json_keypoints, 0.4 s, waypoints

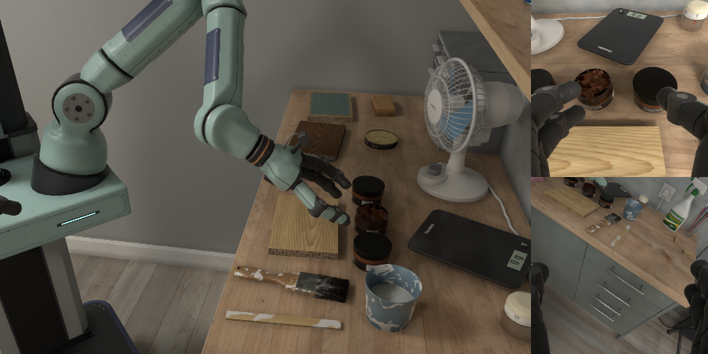R 473 -35 234, 42 78 -46, 90 -31 30, 152, tips 0 -92 177, 15 90 178, -15 90 178. L 576 551 104, 51 64 -57, 78 -63 0, 84, tips 0 54 177, 15 -52 178, -15 -52 178. Camera 1181 -50 670, -70 49 -52, 57 82 0
{"right": {"points": [422.5, -128.3, 289.8, 395.7, -7.8, 208.7, 551.0, -61.9, 259.9], "thumb": [0.0, -91.8, 176.7], "index": [15.2, 90.1, 178.2], "middle": [-15.2, 90.1, 178.2]}, "left": {"points": [514.5, 474.3, 172.4, 616.6, 518.7, 103.8, 536.0, 583.7, 104.3], "thumb": [0.0, 53.8, 176.7], "index": [15.2, -52.2, 178.3], "middle": [-15.2, -52.2, 177.9]}}

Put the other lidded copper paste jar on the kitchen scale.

{"right": {"points": [422.6, -128.5, 290.0, 395.6, -7.9, 209.0, 551.0, -61.9, 260.2]}, "left": {"points": [552.5, 433.9, 171.9, 656.2, 475.3, 104.0, 577.5, 542.5, 103.6], "thumb": [0.0, 53.4, 176.6], "index": [15.2, -51.8, 178.3], "middle": [-15.2, -51.9, 177.9]}}
